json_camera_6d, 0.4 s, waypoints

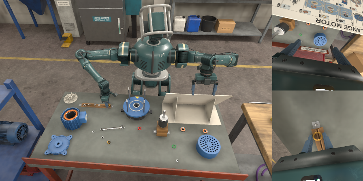R -228 110 1412, 2 72 69, -9 69 -72, 33. L 403 16 1059, 5 88 47, 99 0 -11, 110. Base. Camera 1839, -1 -72 -69
{"right": {"position": [-0.228, 0.110, 1.412], "rotation": [0.996, 0.052, -0.076, -0.091, 0.692, -0.717], "gripper": 0.033}, "left": {"position": [0.403, 0.016, 1.059], "rotation": [0.094, -0.477, 0.874, 0.994, 0.002, -0.105], "gripper": 0.110}, "base": [0.000, 0.000, 0.000]}

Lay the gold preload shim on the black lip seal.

{"right": {"position": [-0.228, 0.086, 1.389], "rotation": [0.996, 0.050, -0.076, -0.090, 0.691, -0.717], "gripper": 0.021}, "left": {"position": [0.403, 0.016, 1.059], "rotation": [0.093, -0.477, 0.874, 0.994, 0.002, -0.105], "gripper": 0.110}, "base": [0.000, 0.000, 0.000]}
